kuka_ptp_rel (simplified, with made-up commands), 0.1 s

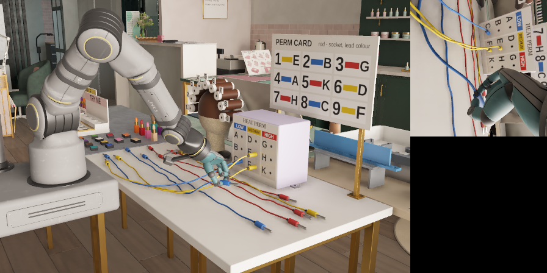R joints -101 -41 -124 133 20 -22 -99, 456 -149 63, 21 -43 -88, 91 41 2, 3, tips 15 27 90, 16 49 91, 5 36 54. Torso joints 579. Base. Camera -204 -1055 486, 53 81 -25, 83 -55 0

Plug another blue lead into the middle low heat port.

PTP_REL {A1 -1.24, A2 -0.36, A3 0.30, A4 -1.24, A5 -1.14, A6 2.68, A7 -1.06}
GRIP(0.0)
